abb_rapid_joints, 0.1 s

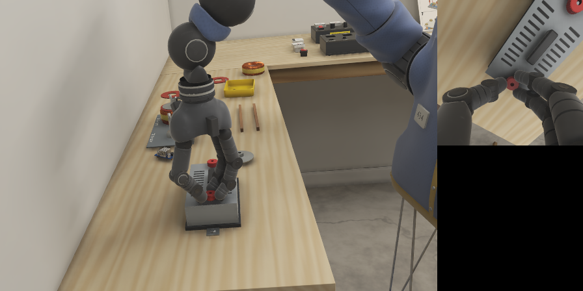R joints 138 3 -120 98 -56 44 -17, 688 144 74, 0 0 -100, -92 -39 0, 10, tips 0 -16 176, 15 16 178, -15 16 178. Torso joints 445. Camera 755 906 494, -11 -91 -40, -98 16 -9
MoveAbsJ [138.0,2.7,-120.4,98.0,-55.9,43.6,-17.3], vmax, fine, tool0;
g_MoveTo 9.5;
Set_thumb [0.0,-16.3,176.2];
Set_index [15.2,15.8,177.7];
Set_middle [-15.2,15.5,177.7];
Set_torso [445.3];

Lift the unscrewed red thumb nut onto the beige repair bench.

MoveAbsJ [140.8,1.2,-124.3,98.5,-49.8,45.6,-42.2], vmax, fine, tool0;
g_MoveTo 0.0;
Set_thumb [0.0,-8.2,173.6];
Set_index [15.2,8.9,175.8];
Set_middle [-15.2,9.8,175.7];
